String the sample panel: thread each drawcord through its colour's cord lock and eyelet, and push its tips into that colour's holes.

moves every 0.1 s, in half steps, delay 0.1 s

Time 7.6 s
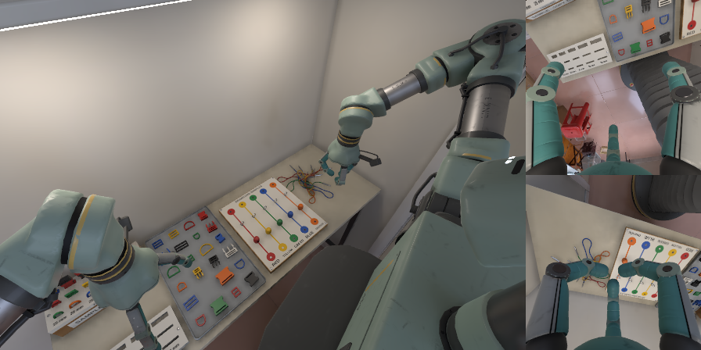C547 R556642379500600500410501457017t500484632i514508632m486508632e615545374 L447617281500600500561500579142t500582647i571459647m429459647e424562215

R523492505501506501500e528518494
R527494506503506500500e530518492
R527494506503508500500e534522491
R527494506501508501500e537528491
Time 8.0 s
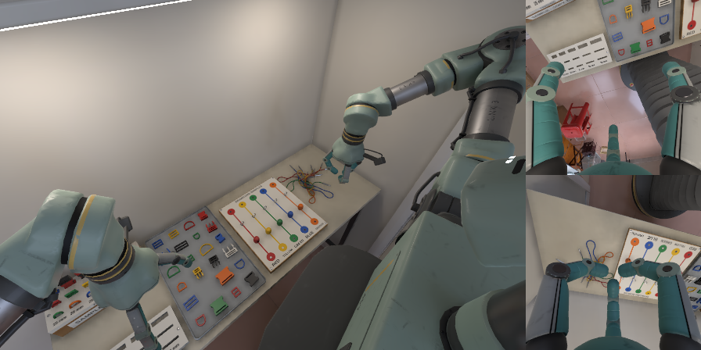C547 R560641381500600501408500460017t500484632i514508632m486508632e621548372 L447617281500600500561500579142t500582647i571459647m429459647e424562215

R527496504500508500500e538534492
R527498504500508500500e539538493
R525502499499508501500e535546495
R521504498499508501500e534548496
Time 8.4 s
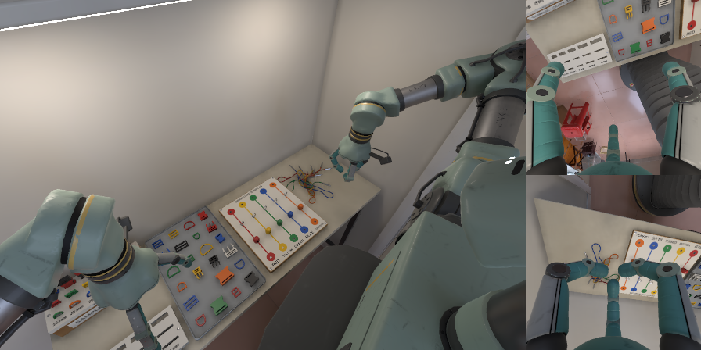C547 R564641382499600501406500465017t500484632i514508632m486508632e629554370 L447617281500600500561500579142t500582647i571459647m429459647e424562215

R518506495499506501500e532556498
R513508493499504501500e527560501
R505508491497502503500e521564504
R501508490496500502500e514566508
